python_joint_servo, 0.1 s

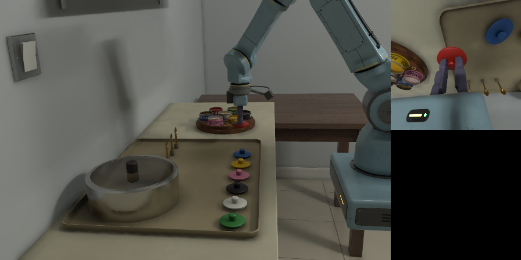R joints 5 25 -17 120 2 42 -49, 462 -135 90, 1 0 -100, -11 99 0, 15. Torso joints 527. Base. Camera 369 1107 457, 18 -94 -30, -98 -18 -5
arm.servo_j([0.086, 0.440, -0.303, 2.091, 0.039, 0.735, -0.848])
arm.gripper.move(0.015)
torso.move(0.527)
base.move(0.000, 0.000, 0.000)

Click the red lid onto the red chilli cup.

arm.servo_j([0.180, 0.479, -0.301, 1.957, -0.004, 0.850, -0.947])
arm.gripper.move(0.000)
